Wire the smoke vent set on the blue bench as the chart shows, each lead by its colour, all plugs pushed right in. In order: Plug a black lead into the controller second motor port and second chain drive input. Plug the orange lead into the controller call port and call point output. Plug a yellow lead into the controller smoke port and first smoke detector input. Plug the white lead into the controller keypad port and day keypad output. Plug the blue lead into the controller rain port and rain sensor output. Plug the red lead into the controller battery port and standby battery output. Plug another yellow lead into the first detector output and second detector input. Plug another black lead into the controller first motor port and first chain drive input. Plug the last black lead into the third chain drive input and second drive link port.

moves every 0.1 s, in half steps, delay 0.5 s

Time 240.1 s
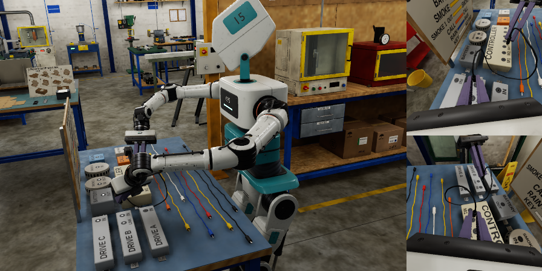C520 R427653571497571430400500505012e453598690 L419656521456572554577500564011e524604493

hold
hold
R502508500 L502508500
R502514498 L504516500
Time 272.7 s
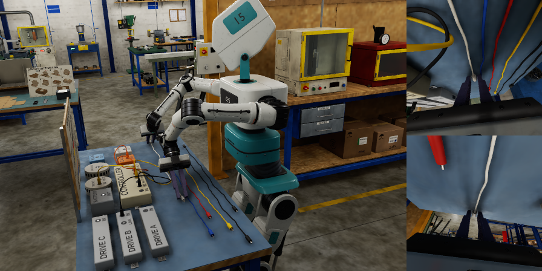C520 R415678729477571567406500467020e476594731 L471678560521571433595500530020e486585552

hold
hold
hold
hold
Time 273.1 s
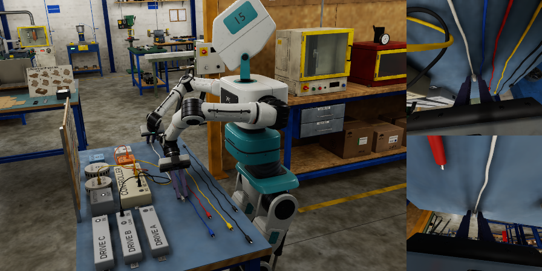C520 R415678729476571567406500467020e476594731 L471678560522571433595500531020e486585552

hold
hold
R498494500 L498494498
R498478500 L496478500
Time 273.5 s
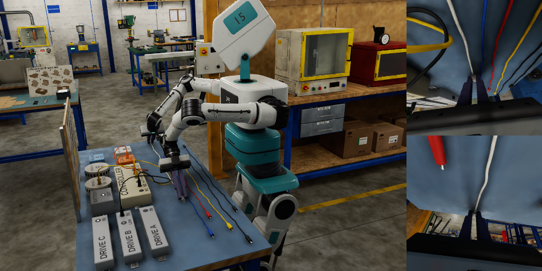C520 R415678729476571567406500467012e476594731 L471678560521571433595500531012e486586552

R498450496498502498500 L492450505
R495430492496502498500 L491428511502498504500
R491418489488504499500 L484414518509492511500e515436485
R489414485478508498500 L476408524516488517500
R486418479468510499500 L469408533524484524500
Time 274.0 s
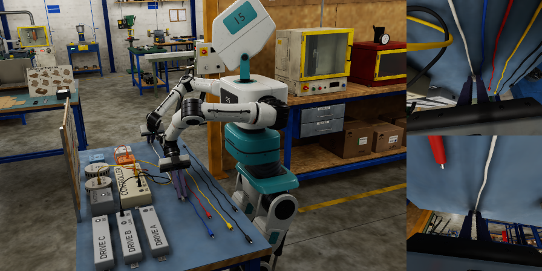C520 R415677729476571567406500466012e477594732 L471677559522571433595500531012e487585552

R481426474460512498500 L462412540529480527500
R479432468458512498500 L454418547529478531500e527450471
R476442464456512498500 L449428551529478533500e526454479
R474452462456514498500 L443436558531480533500e521466486
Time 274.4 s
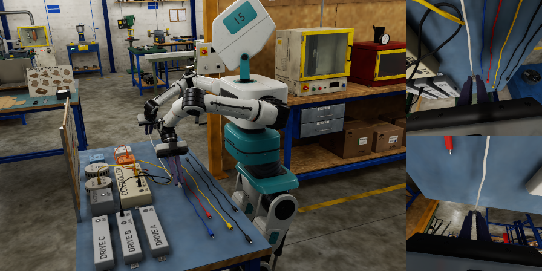C520 R413661727478576561405498469012e480591735 L468661563519576437594504534012e489575549

R472460458456514498500 L439444560533480533500e517476488
R470472455456512498500 L436456562531478533500e511484493
R470480455456512498500 L434466565531478533500e506492495
R470490455456514498500 L434476567531480533500e504496496
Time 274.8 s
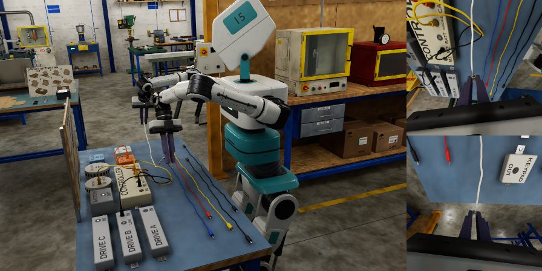C520 R409645721484591537403492479012e483587737 L459642572509590458585515550012e495562542

R469500453456514498500 L432486565533480533500e501500494
R469508453456512498500 L434496565533480533500
R470514455456512500500 L434506563531480535500
R472522456456514500500 L437518560531478535500
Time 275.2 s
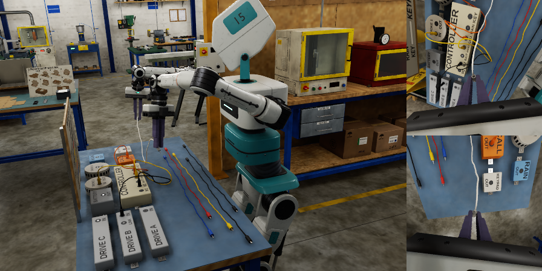C520 R403637711488599505401488493012e481584734 L446630586490598481571520567012e498556540

R476530458456514498500 L441530558531478535500
R478536460456512498500 L445540553531480535500e489516509
R478544464458512498500 L450552549531480533500e485522515
R481550470464512499500 L458564542527484528500e480536520
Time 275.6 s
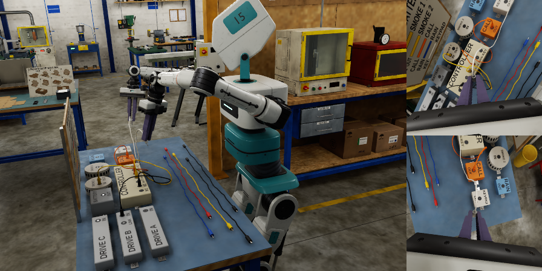C520 R396638701489596473401490506012e477585732 L431628600467595501554518582012e498556540

R484554475472510501500e493530493 L467574535520490520500e474550523
R488552483484504500500 L478574524511494511500e476552520
R493546491 L487568513505498506500e481546516
R497538494 L495556507
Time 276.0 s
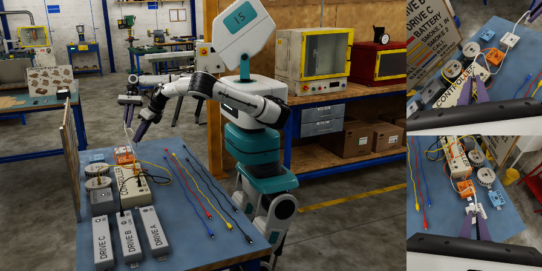C520 R391645692486581444402496519012e476591731 L418634613443581515535508593012e496560541

R500528498 L498544502
R500518500 L500530500
R500512500 L500518500
hold
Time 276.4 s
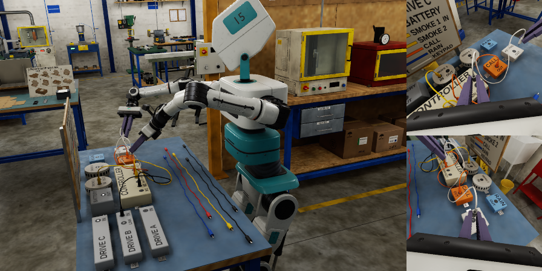C520 R388656687483570431403500524012e474598729 L412649619432571520528500596012e491569546

hold
hold
R500508500 L500510500
R498516500 L500520500
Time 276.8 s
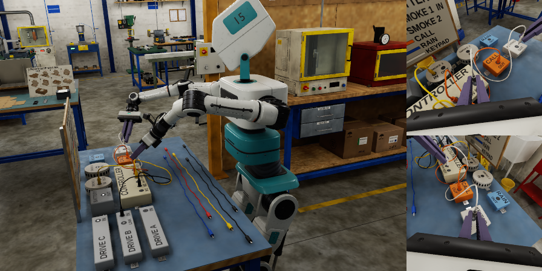C520 R387662687483571431403500524012e473600727 L411658620432570520528500596012e489576547

R498516500 L500520500
R500514500 L500514500
R500512502 L502512500
R500514502 L502514500
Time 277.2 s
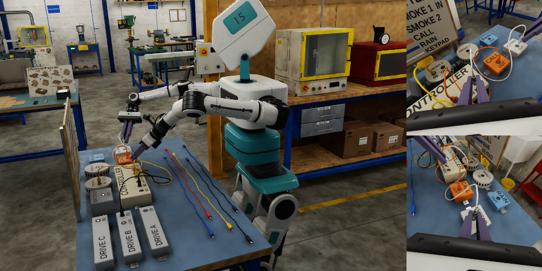C520 R387662686483571431403500524012e473601727 L411658620432570520528500596012e489577547

R502516502 L502518500
R502518502 L502520500
hold
hold
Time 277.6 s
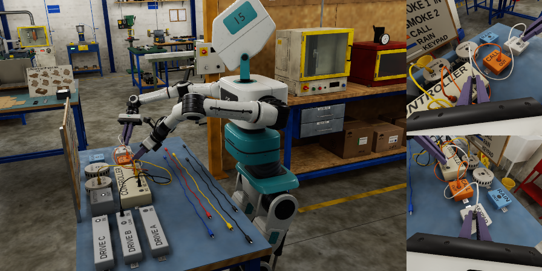C520 R387665686482570431403500524012e472602726 L411662620432570520528500596012e488579548

R502522502 L502524500e499502508
R502532504 L504534500e497512508
R502538504504500498500 L504540498
R502542504 L506540497
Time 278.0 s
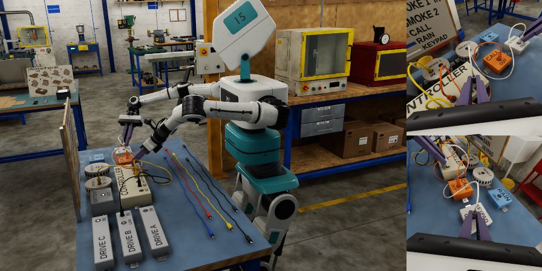C520 R387667686482570431403499525012e472603726 L411663620431569520528500596012e488581547

L504538500
R500532502 L504536500
R500522500 L502524500
R500510500 L502512500
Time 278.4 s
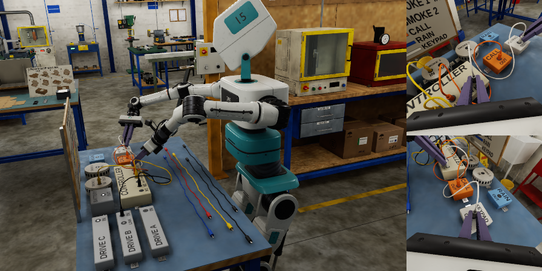C520 R387668686481569430403499525012e472604726 L411665620430568520528500596012e487582548

R500508500 L502510500
hold
hold
R498502500500500500500 L498502500500500500500
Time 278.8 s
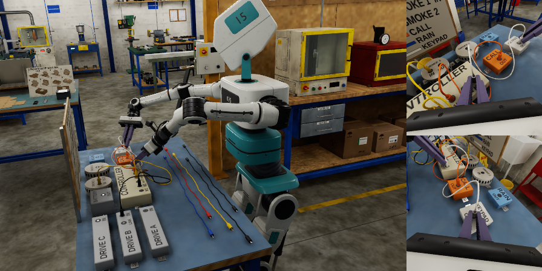C520 R387668686481569430403498525012e472605725 L411665620429567521528500596012e487583548

hold
hold
hold
R500500500 L500500500
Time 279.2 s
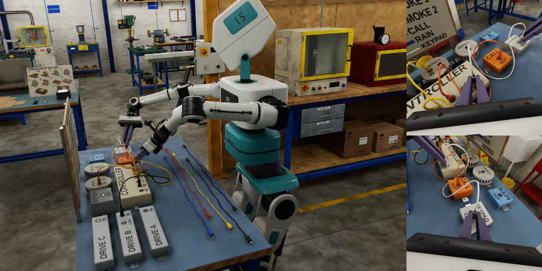C520 R387668686482570431403499525012e472604726 L411665620431569520528500596012e488582548

hold
hold
hold
R500500500500500500510 L500500500500500500510
R500500500500500500508 L500500500500500500508
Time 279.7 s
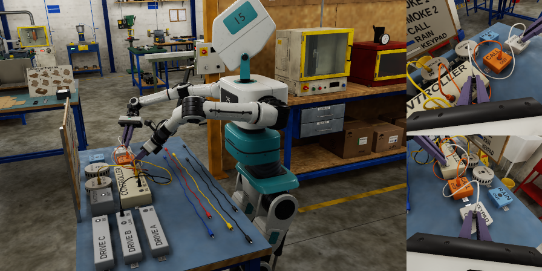C520 R387668686482570431403499525012e472604726 L411665620431569520528500596012e488582548

hold
hold
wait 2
R500500502 L502500500
R503494510 L510496497498500496500
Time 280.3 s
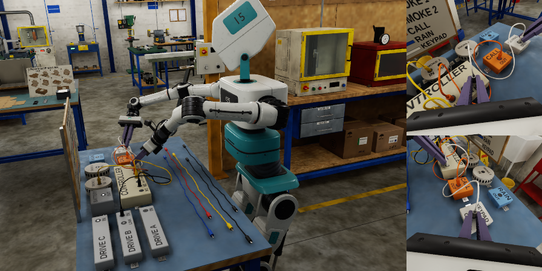C520 R387668686482570431403499525015e472604726 L411665620431569520528500596012e488582547

R506484518502500498500 L519486492
R512462523504500500500 L531462487
R517440527506498499500 L540440480498502496500
R522424522516494500500 L547426469489508487500e530418475
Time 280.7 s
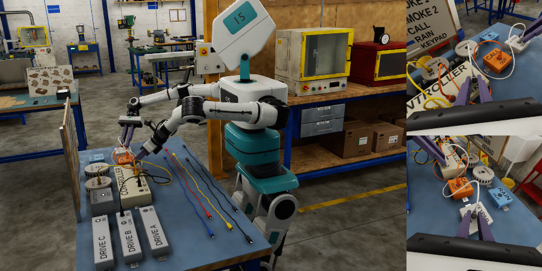C520 R387668686482570431403499525020e472604726 L411665620431569520528500596020e488582547

R525418514526492502500 L551420461480514478500
R533418505534490501500 L556418454473516472500
R538424496540488500500 L557422448471518469500
R541430486542488500500 L561430440471520467500
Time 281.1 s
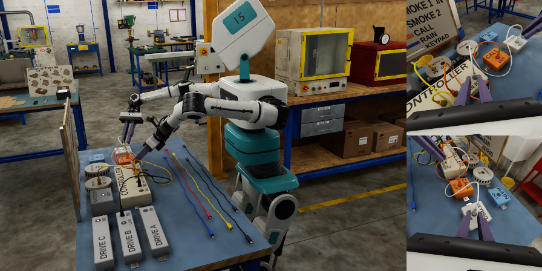C520 R389662691482572432403499525020e474602728 L416659618432571520528500596020e489578545

R544436480542488500500 L564436432471522467500
R549446471540488500500e499462494 L567444425471522467500
R555456465540488500500e493466489 L569454419471520469500
R558468458540488500500e484472481 L570468413471518469500
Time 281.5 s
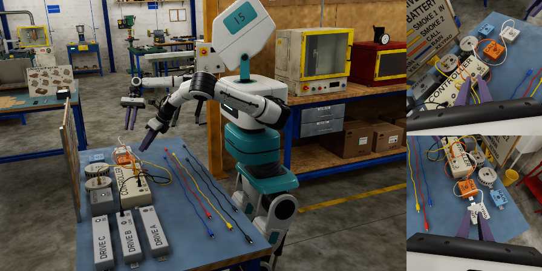C520 R395644693486584448402494518020e479593734 L428641609446583513538510592020e497560539

R558478452538488500500 L569478407471518469500
R560490450536490501500 L569490403471518471500e524488476
R562500450536490499500 L569500403471518471500e524490474
R560510450536490499500 L569512403473516470500e521498472
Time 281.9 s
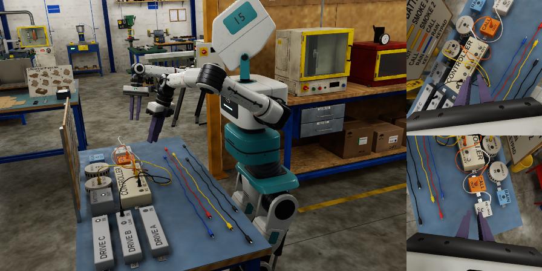C520 R406631688488596476401489506020e480585734 L442627593468595501556518581020e504552532

R558520450534490499500 L567522403473516472500e519504470
R558528450532490499500e464472443 L565530405475516474500e515510470
R556536452532490499500e467454431 L562536408475516474500e511512471
R552542453530490499500e470444418 L560546410475516474500e506516475
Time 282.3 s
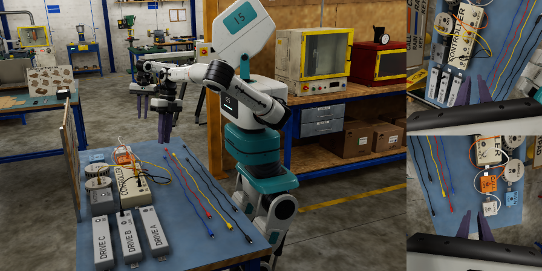C520 R419627677487599505401487495020e476579730 L457623573488598483571521568020e509549526

R548548457530492499500e469456407 L556554414475514474500e502520480
R545556462530492501500e464484401 L553560419476514476500
R541562466530492501500e467494391 L547564423478516476500
R537566470530492499500e473502386 L544570430478514476500
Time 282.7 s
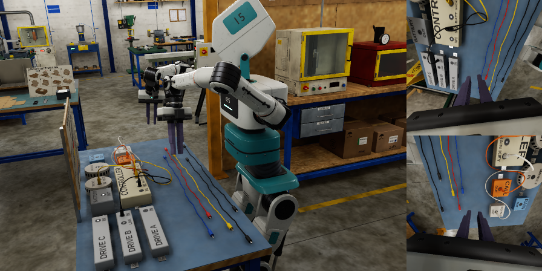C520 R431632666486594530402490484020e468574718 L471628552503594465582517555020e514550518

R532568477528492499500e478522392 L540574436478514478500
R523568484522492500500 L531574447482512484500
R515566493514494501500 L524572460489508489500
R510556499508498499500 L517562470493504493500
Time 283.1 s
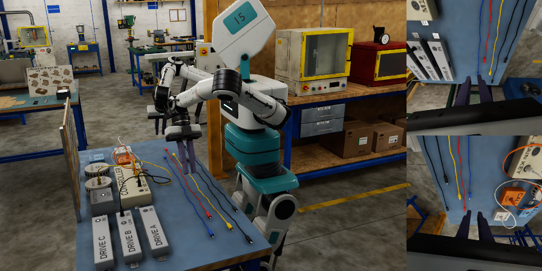C520 R442643657482584551403494476020e461565698 L483641533515584448590510542020e515554513

R504544502504498500500 L510548481496502496500
R500530502 L505532489
R500518502 L502520496e499518490
L500508498
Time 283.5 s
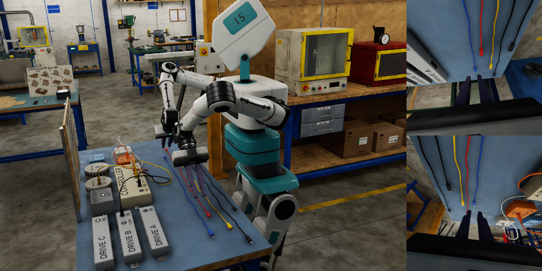C520 R448658653479573566405500470020e455570674 L491657520521573435595502532020e510563512

R500502500
L500500500
hold
R498502504 L502502498
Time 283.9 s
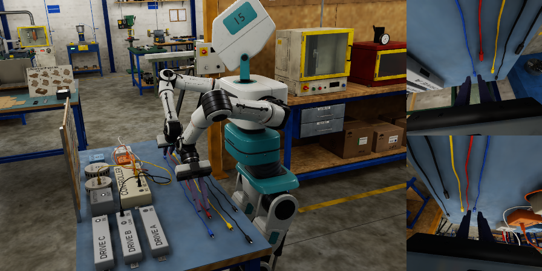C520 R449667653478570568405501469020e454577669 L493667516522570432595500531020e506570512

R495508515 L505508487
R489518529 L509516471e519522470
R481526550500498500500 L516526452502502500500e536530452
R478532560 L520532440e545540445
R481534554500498500500 L519534448e540542454
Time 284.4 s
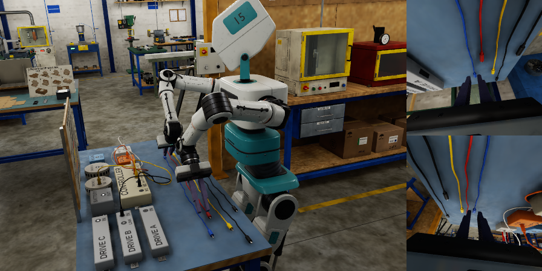C520 R449667653478571567405500469020e453577669 L493667515522570432595500531020e507572511

R486534540 L513532463e531540467
R490526523 L506524477e518530480
R495516511 L503516488e507522491
R498508504 Le504512496
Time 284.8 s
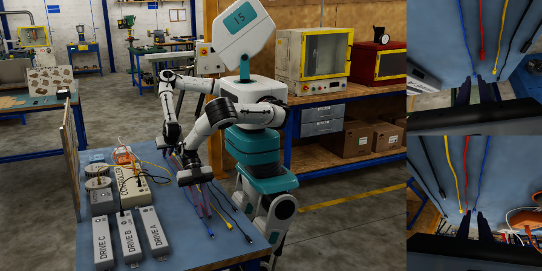C520 R446671660478571567405500468020e453579674 L495671509522571433595500530020e511575505

hold
L500502500
R500504500498500498480 L500502500500500500480
hold
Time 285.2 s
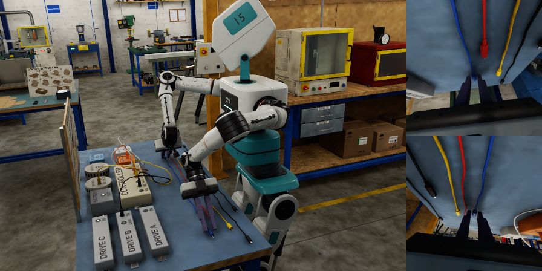C520 R443678669478571567405501468020e453582681 L498678500521571433595500530020e518584497

R500504502500500500500
hold
hold
hold
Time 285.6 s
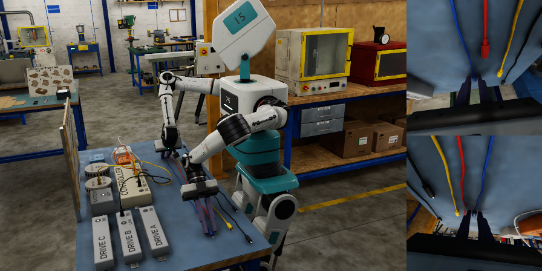C520 R443678669477570567405500467020e453582681 L498678500521571433595500530020e518585496

hold
hold
R498492500 L500490502
R496478500 L496474504
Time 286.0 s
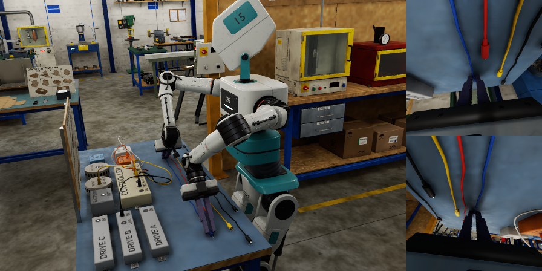C520 R443678669477571567405500467011e453582681 L498678500521571433595500530012e518585496

R490452501498502500500 L491450511502498500500
R484430502494504501500e515448531 L486430521502496502500
R476418500486508503500 L477416532509494509500
R468414501480512506500 L468412543516490517500
R460418502473516507500 L461416554520486520500
R452424501467520509500 L454424561522482524500e515460505
